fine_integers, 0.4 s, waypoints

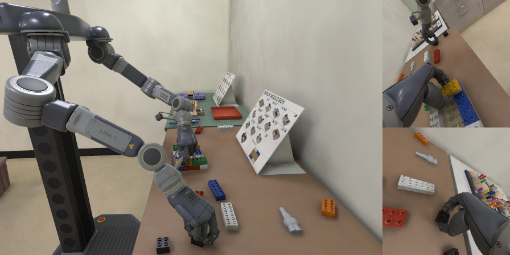R 551 -511 22, 0 0 -100, 90 -44 0, 29, tips 15 24 125, 24 68 126, 6 68 125, -10 40 66, -21 39 60. L 494 -147 47, 0 -2 -100, -17 99 -2, 25, tips 15 -25 124, 24 -65 125, 5 -66 124, -10 -43 56, -22 -42 51. Base. Camera 553 -962 465, -3 95 -32, 100 2 -3
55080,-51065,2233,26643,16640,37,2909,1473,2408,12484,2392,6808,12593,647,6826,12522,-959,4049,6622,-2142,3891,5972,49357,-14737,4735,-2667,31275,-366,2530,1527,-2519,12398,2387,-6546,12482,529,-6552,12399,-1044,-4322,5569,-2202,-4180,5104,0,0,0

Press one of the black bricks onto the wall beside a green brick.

55129,-51045,1921,26665,16640,23,1137,1688,4629,11745,2197,5584,12184,550,5795,12117,-957,4049,6240,-2040,3943,5593,49327,-14641,2740,-2650,31294,-272,1059,1837,-5835,11152,2160,-4900,11913,501,-4998,11739,-1065,-4355,5541,-2135,-4095,5130,6,-8,0
